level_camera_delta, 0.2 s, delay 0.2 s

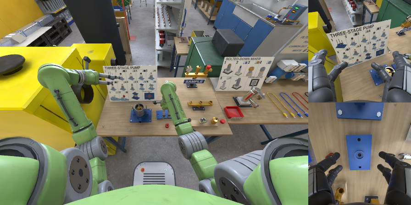R 83 689 400, 0 100 0, -7 0 100, 94, tips 19 -55 146, 18 55 146, -18 55 147, -18 -55 146. L -283 405 462, 26 64 72, 94 0 -34, 126, tips 18 85 141, 18 -84 142, -18 -39 147, -18 39 147. Base. Head 0 55. Camera 751, 0 82 57, 100 0 0

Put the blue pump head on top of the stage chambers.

R498518499500499500501t500500500i500500500m500500500r500500500 L500500500500500500499t500501500i500499500m500500500r500500500 B500500500
